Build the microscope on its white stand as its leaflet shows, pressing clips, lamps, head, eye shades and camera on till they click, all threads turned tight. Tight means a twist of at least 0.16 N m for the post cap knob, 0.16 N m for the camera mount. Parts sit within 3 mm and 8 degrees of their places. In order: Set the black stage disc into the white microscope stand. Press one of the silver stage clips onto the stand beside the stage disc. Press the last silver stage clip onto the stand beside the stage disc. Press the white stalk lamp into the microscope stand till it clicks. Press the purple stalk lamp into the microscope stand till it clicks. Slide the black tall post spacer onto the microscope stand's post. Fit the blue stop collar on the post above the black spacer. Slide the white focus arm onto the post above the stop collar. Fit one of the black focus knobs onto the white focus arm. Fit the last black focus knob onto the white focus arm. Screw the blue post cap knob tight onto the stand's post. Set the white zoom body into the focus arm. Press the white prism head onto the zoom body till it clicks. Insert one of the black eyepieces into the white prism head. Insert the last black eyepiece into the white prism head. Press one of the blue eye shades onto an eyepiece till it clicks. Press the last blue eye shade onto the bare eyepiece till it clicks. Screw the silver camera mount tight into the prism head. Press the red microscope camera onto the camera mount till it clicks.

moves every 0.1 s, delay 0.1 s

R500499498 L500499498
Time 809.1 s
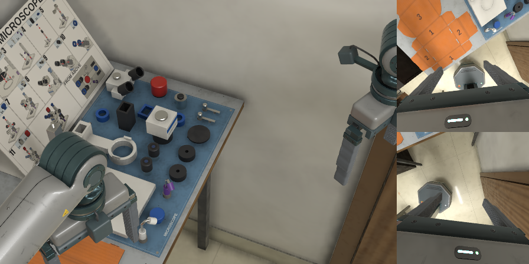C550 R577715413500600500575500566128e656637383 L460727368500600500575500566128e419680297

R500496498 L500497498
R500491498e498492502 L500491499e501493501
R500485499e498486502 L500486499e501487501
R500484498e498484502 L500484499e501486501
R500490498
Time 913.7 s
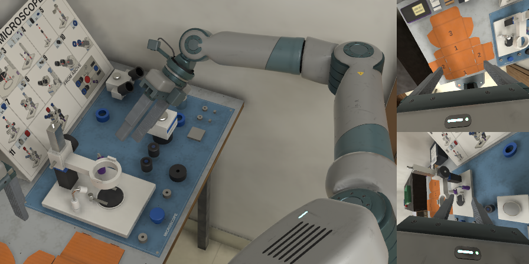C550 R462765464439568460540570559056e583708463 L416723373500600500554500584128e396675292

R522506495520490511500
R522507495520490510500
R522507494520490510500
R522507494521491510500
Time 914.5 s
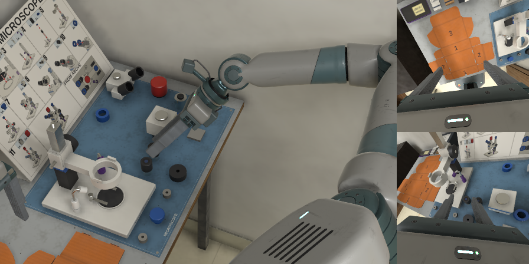C550 R476770462429567477510541591056e604701458 L416723373500600500554500584128e396675292

R520510494520491510500
R519511494520491510500
R518512494520491511500
R515513494519491510500
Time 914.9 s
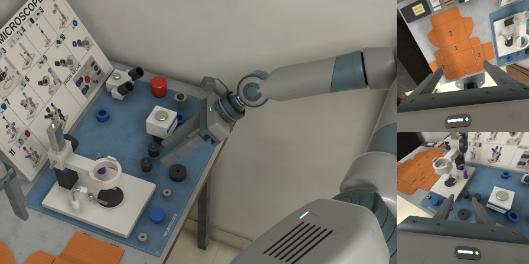C550 R482774460423562484496519598056e611697455 L416723373500600500554500584128e396675292

R513513496518492509500
R508513497514494507500
R505512498509496504500
R503508499505498502500
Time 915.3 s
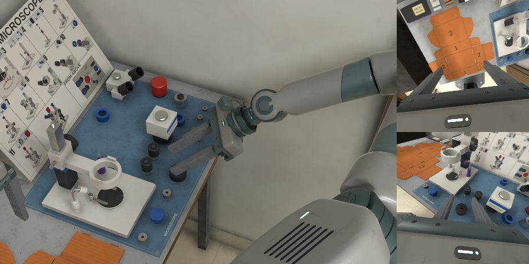C550 R486779459419558489487502599056e613696454 L416723373500600500554500584128e396675292

hold
hold
hold
hold
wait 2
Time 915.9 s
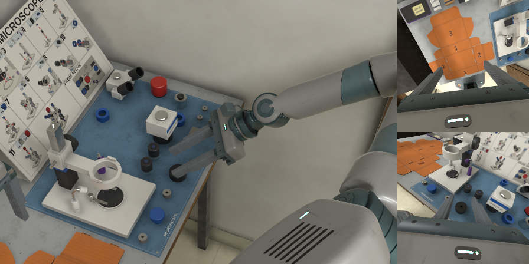C550 R486780459419557489487500599056e613696454 L416723373500600500554500584128e396675292

R500503499
R501508498
R501516498
R501521498
R500521499
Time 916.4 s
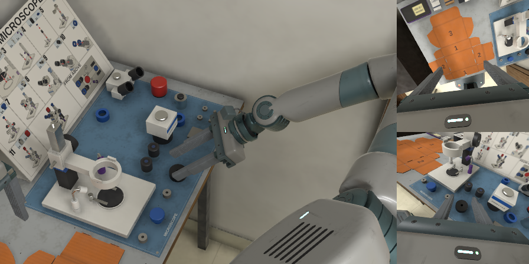C550 R486784459419557489486500599056e611699454 L416723373500600500554500584128e396675292

R501517499
R501509499
R501504499
hold
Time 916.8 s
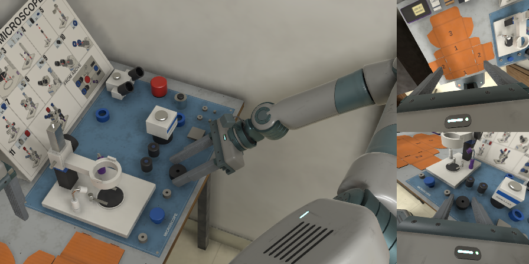C550 R486789459419557489487500599056e610702454 L416723373500600500554500584128e396675292

R501499499500500500460
R501499499500500500460
R501499499500500500460
R500499499500500500490
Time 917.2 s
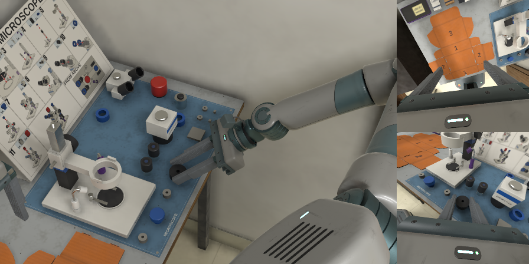C550 R486789459419557489487500599040e610702454 L416723373500600500554500584128e396675292

R500499499500500500490
R500499499500500500490
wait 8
R500494499501500500500
R500488499502500500500
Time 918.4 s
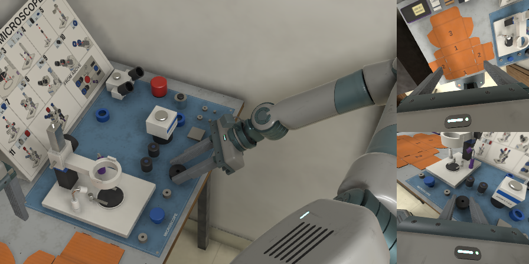C550 R486789459419557489487500599040e610702455 L416723373500600500554500584128e396675292

R500485500503501499500
R500484500504501499500
R500485499505501499500
R500486500505501500500
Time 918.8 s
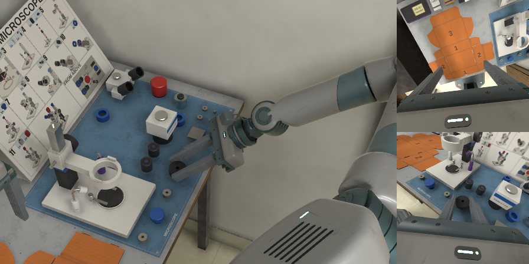C550 R486785460419558492487497599040e611698454 L416723373500600500554500584128e396675292

R499486499505501500500
R499486499505501500500
R498485498505501499500
R498484498506502499500
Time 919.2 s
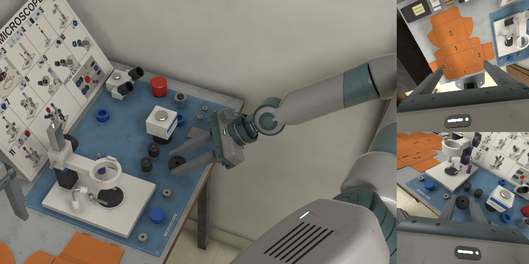C550 R486781460419559496488491599040e613696454 L416723373500600500554500584128e396675292

R496481499507502499500
R495479499508503500500
R494479499509503499500
R494478500509503499500
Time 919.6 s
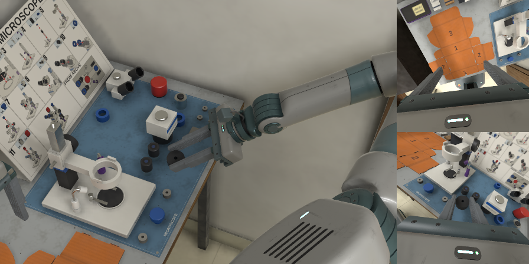C550 R485775460420560502490484598040e614694453 L416723373500600500554500584128e396675292

R493477500509502499500
R488469499513503499500
R481459497518504498500
R472454495522506498500e477511512 Le501501502
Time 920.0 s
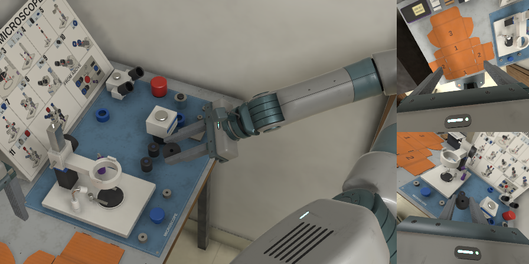C550 R482767460421560512493472596040e613694454 L416723373500600500554500584128e396675292

R465454492524507498500e463518518
R458460489525507498500e443525523
R452464485525507498500
R451474482524507497500
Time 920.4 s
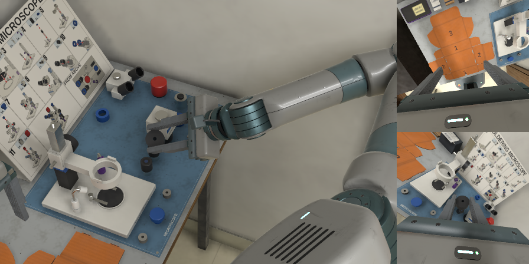C550 R470754458424557533498448586040e598701460 L416723373500600500554500584128e396676293

R451481479524507497500
R451488477524507497500
R451493475524507498500e397540502
R452499473524506498500e397538492
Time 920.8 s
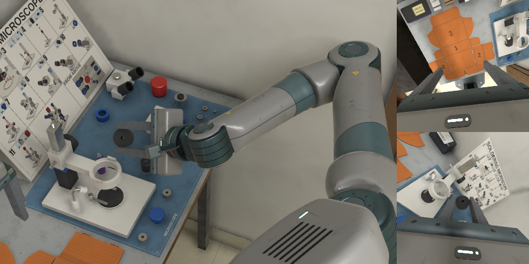C550 R454748451429548552502427569040e567714464 L415723373500600500554500584128e396675293

R453502471524506498500
R454505470524507497500
R455508470524507497500
R456511470524507497500e416528465
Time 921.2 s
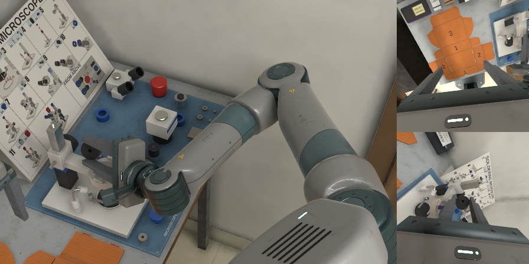C550 R438749442435533568504412547040e535725458 L415723373500600500554500584128e396675293

R456513470524506497500e423524461
R457515470524506497500e429520459
R459517474523506497500e439521457
R467518487521505497500e459522465
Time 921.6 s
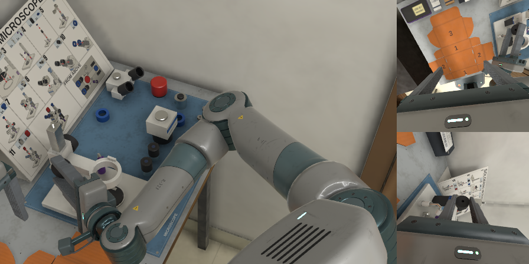C550 R423754433441515579503402520040e511733444 L415723373500600500554500584128e396675293

R477518502519504498500e481524475
R490513513513503499500e502522489
R500507517e514519497
R504501513e515512502
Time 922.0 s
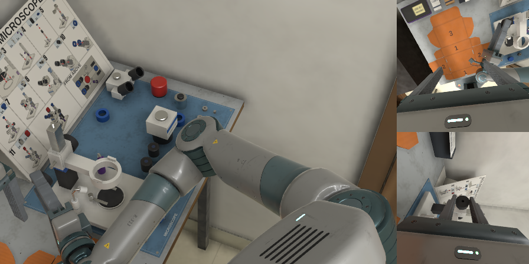C550 R416760433446499584502400500040e508740438 L415723373500600500554500584128e396675293

Re510507502
hold
hold
hold
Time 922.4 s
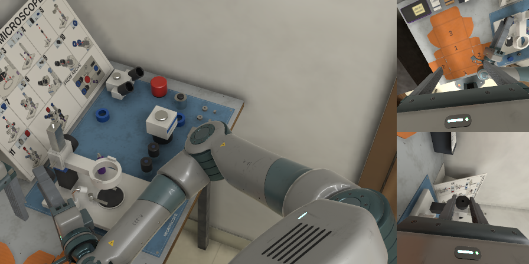C550 R416760436446499584502400499040e510742439 L415723373500600500554500584128e396676293

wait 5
R501499500
hold
hold
R503499502
R504499505e508505501
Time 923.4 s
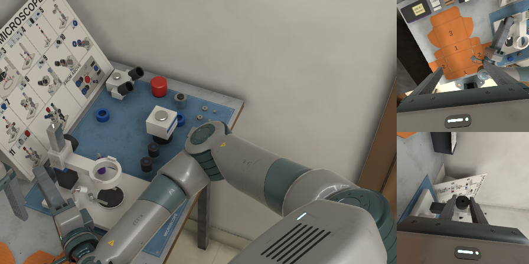C550 R416760436446499584502400500040e511742439 L415723373500600500554500584128e396675293

R505499508e512508502
R505499509e513509502
R505499509
R504499507
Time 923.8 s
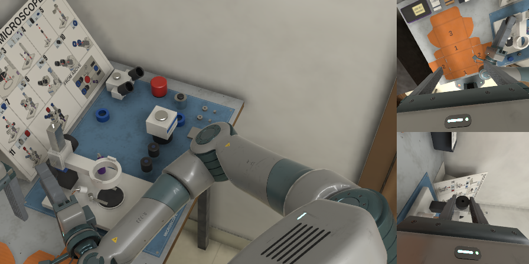C550 R418760439446499584501400500040e515744440 L415723373500600500554500584128e396676293

hold
hold
hold
hold
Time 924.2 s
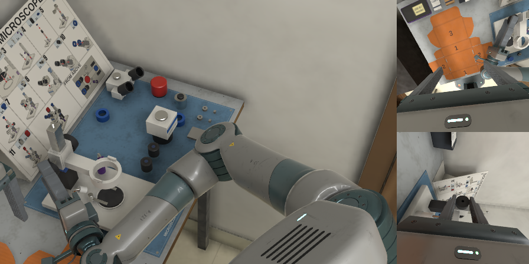C550 R418760440445499584502400499040e516744441 L415723372500600500554500584128e396676293

R503500506
R504500510
R505500515
R505501519
R505501521
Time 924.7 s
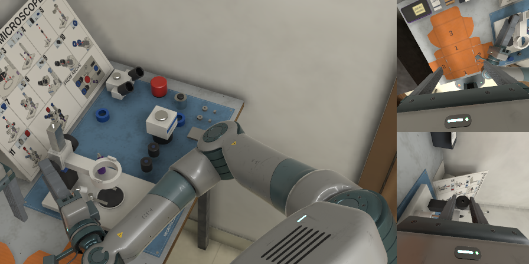C550 R419760441444498583502400499040e517744442 L415723372500600500554500584128e396676292

R505501522
R504502521
hold
hold
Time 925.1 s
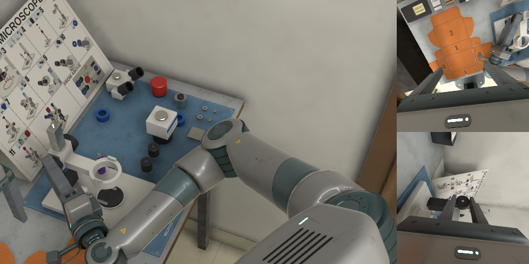C550 R420760443444498583502400499040e519744443 L415723372500600500554500584128e396676293

hold
R501500506500501500500
R501499500500500500516
R501499499
hold
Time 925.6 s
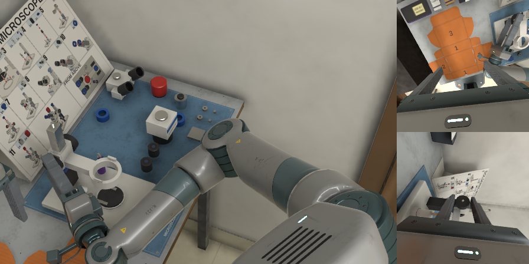C550 R420761444445498583502400499056e520744443 L415723373500600500554500584128e396676293

hold
R502497495
R504498492
R508500487
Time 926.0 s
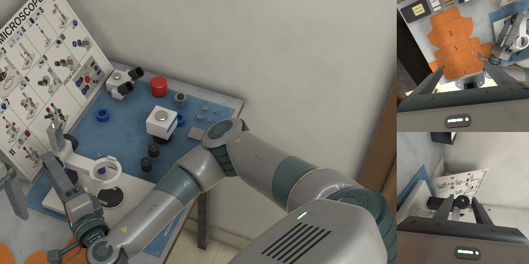C550 R420760443445498583502400499056e519744443 L416723373500600500554500584128e396675293

R513500479500500499500e504513493
R518498474498499498500e511522490
R520490481495498493500e518517497
R519480493491496489500
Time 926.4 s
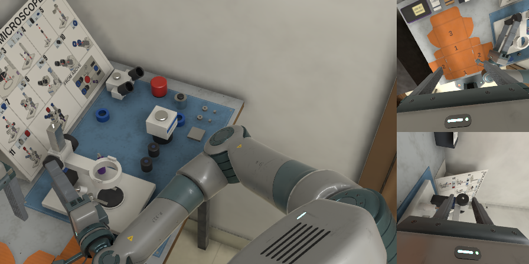C550 R425760436444502583499400502056e522749440 L415723373500600500554500584128e396676293

R517472506488495485500
R517470511486494484489
R519471514485493483500
R521473514485493482500
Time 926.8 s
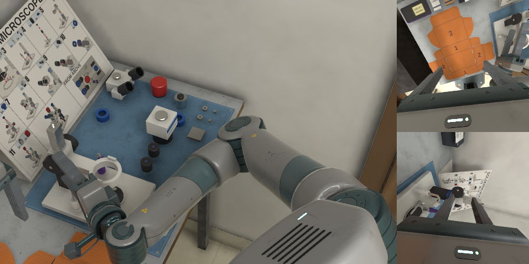C550 R430751439441524577481403516045e529742448 L415723373500600500554500584128e396676293

R525475514486493482500
R529478513486493482500
R534483511485493482500
R538489508485493482500
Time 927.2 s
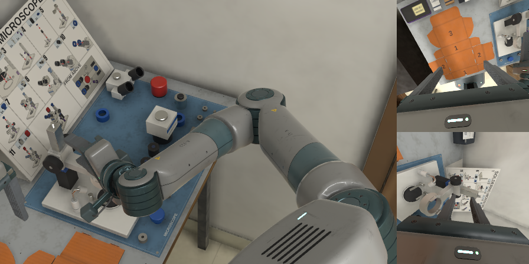C550 R439744444442548566459413528045e538730457 L415723373500600500554500584128e396676293

R541496504485494482500e534468518
R543504500485494482500
R544511495485494482500
R543518490485493482500
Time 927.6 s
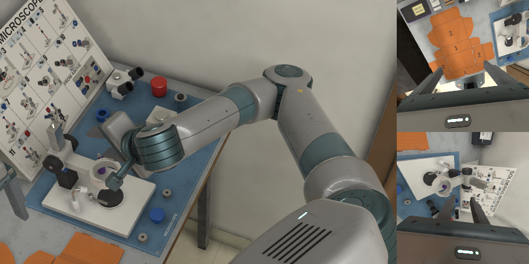C550 R453744445450569552441429538045e549720462 L416723373500600500554500584128e396676293

R540523486485493482500
R537527484485493482500
R534530481485494481500
R531532480485494481500
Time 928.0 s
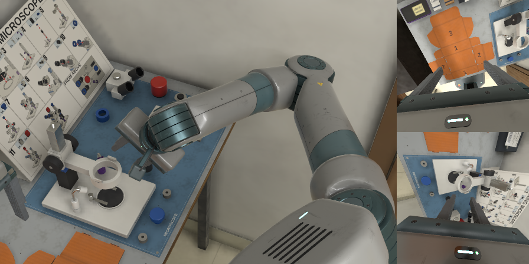C550 R466753441463586536425450543045e558717463 L416723373500600500554500584128e396676293

R528534478485493481500
R525535478485493482500
R522537477485493482500
R518537478485494482500
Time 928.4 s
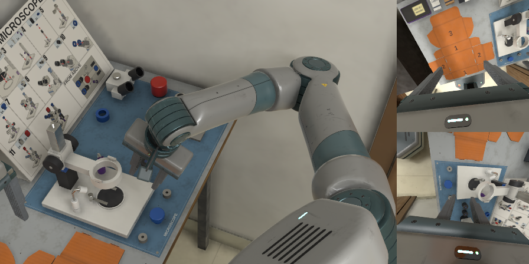C550 R474765434480596518413474543045e559719463 L416723373500600500554500584128e396676293

R514536480486494483500
R510534484487495485500
R507528489491496489500
R504521493494497493500
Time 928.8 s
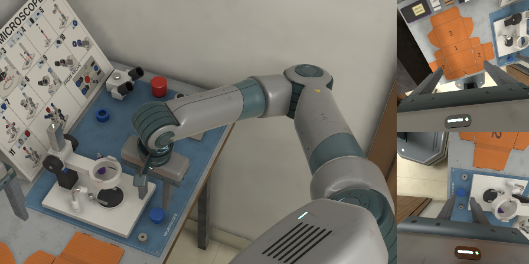C550 R478777429497600502408497539045e556723462 L415723373500600500554500584128e396676293

R502512496
R501505498
hold
hold
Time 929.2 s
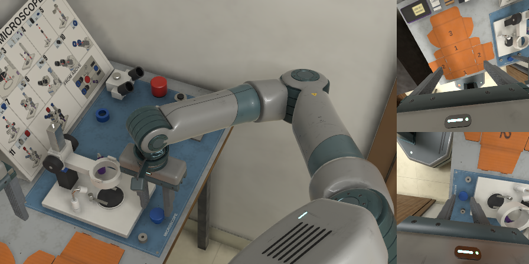C550 R479780428500600500407500538045e556725461 L416723373500600500554500584128e396675293

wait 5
R500499498
hold
hold
R499503499
R499509499
R500517499
R500523499
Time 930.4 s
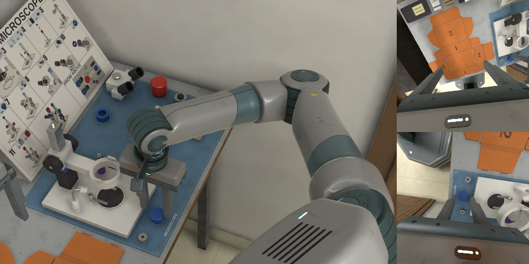C550 R478782428500600500407500538045e556726461 L416723373500600500554500584128e396676293

R500522499
R500518498
hold
hold
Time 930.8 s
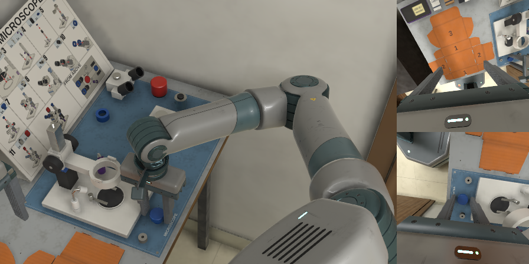C550 R478789428500600500407500538045e557729460 L416723373500600500554500584128e396676293

R500500499
R500499499501500500460
R501499500500500500460
R501499499500500500463
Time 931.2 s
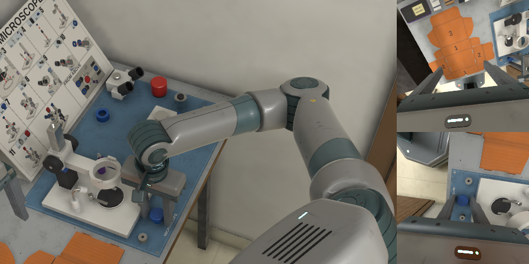C550 R478790428500600500407500538033e557729460 L416723373500600500554500584128e396676293

hold
R500499499
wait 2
R500493499
R500484499
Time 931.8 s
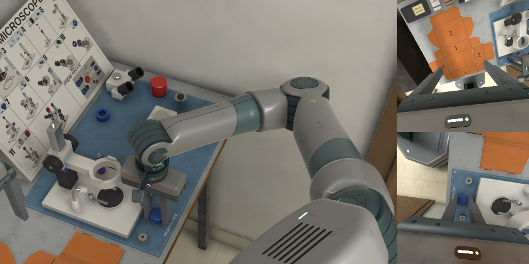C550 R478789428500600500407500538032e557729460 L416723373500600500554500584128e396676293

R499468499
R497454499
R491442502e482469509
R485436505e476459510
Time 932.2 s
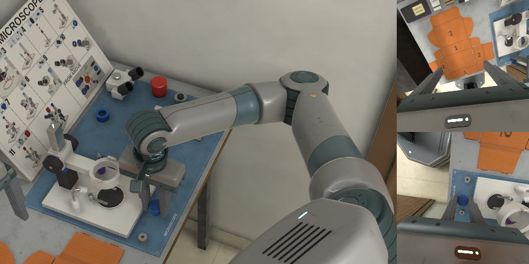C550 R477777429500600500407500538032e554723461 L416723373500600500554500584128e396676293

R477435509e473448511
R472436512e471443509
R466439514e467443505
R461442516e465448501
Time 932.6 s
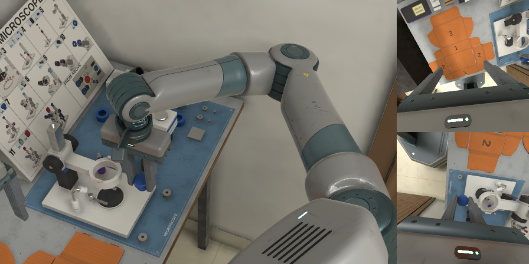C550 R469756432500600500407500538032e545706465 L415723373500600500554500584128e396676293

R456446518e462451497
R453449520e460456494
R450453520e459456490
R448456521e455458486
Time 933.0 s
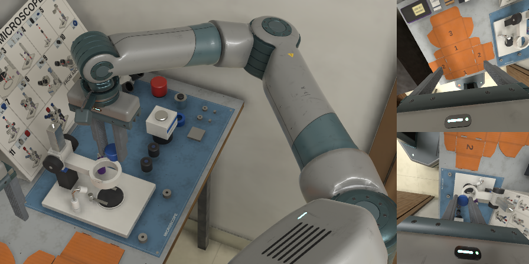C550 R453739439501600499407501538032e533690463 L416723373500600500554500584128e396675293

R446460522e454465483
R444464523e451472479
R445472522
R449482520
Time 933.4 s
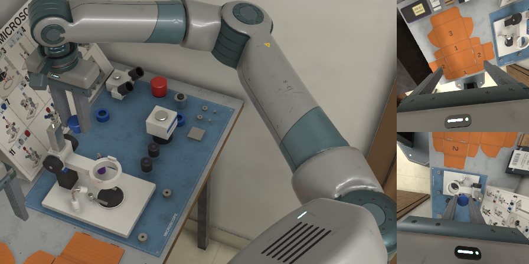C550 R435727447501600499407501538032e517679457 L416723373500600500554500584128e396675293

R463496514
R479506508
R492509503
R499506500
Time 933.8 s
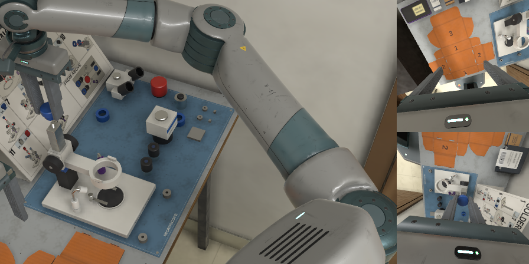C550 R425727450501600500407501538032e509678452 L415723373500600500554500584128e396675293

hold
hold
hold
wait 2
R501503498
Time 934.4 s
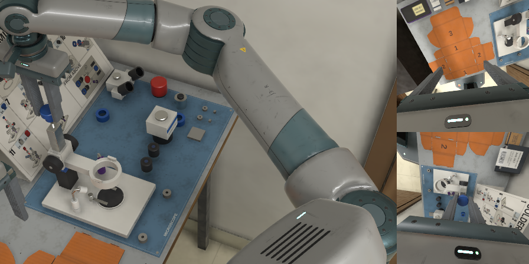C550 R425728450500600500407500538032e509679452 L415723373500600500554500584128e396675293

R500507498
R500511498
R500512498
R501511498
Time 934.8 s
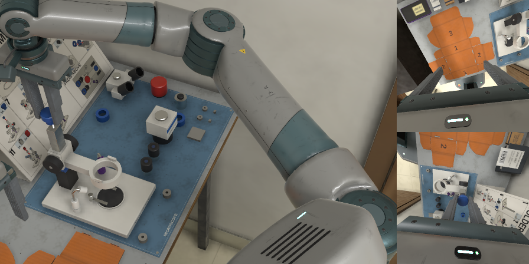C550 R425731450500600500407500538032e509681453 L415723373500600500554500584128e396675293

R501509499
R500508499
hold
hold
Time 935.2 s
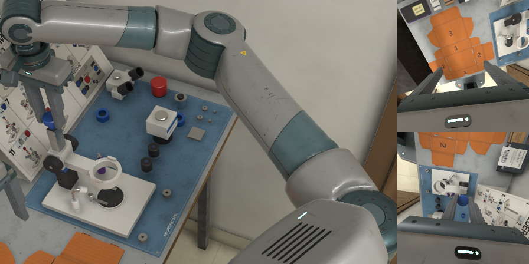C550 R425733450500600500407500538032e509682453 L416723373500600500554500584128e396675293

R500502498500522500500
R500502498500544500500e496499498
R500501498500561500500
R500501498500567500500
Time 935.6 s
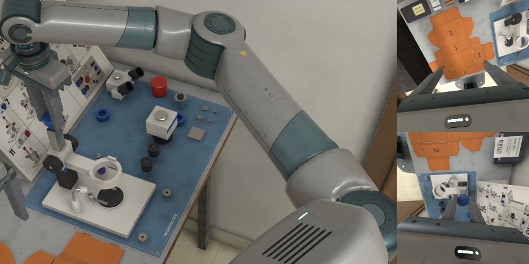C550 R425733450500600500427500569032e509682453 L416723373500600500554500584128e396676293

R500501498500568500500
R500501498500569500500
R500501498500569500500e496500498
R500501498500569500500
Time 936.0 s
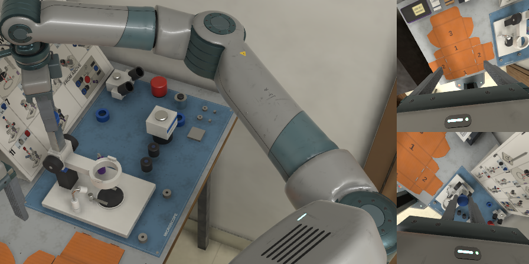C550 R425733450500600500496500600032e509682453 L416723373500600500554500584128e396676293

R500501498500569500500
R500501497500570500500
R500501497500570500500e496501498
R500501497500570500500
